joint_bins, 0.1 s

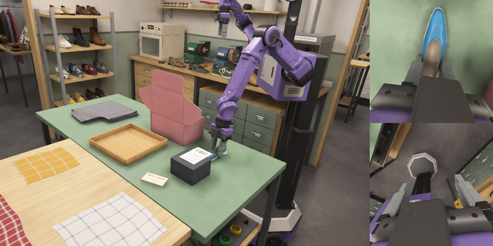R joints 156 47 68 100 15 -144 110, 369 -210 472, 0 0 -100, 0 -100 0, 94. L joints 132 12 -17 105 11 -20 17, 484 421 25, 14 11 -99, 61 -79 0, 37. Torso joints 781. Base. Camera 730 1412 607, -9 -91 -41, -100 8 5

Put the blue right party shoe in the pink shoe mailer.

128 128 128 128 128 128 128 255 143 121 127 141 129 125 131 75 128 128 128 128
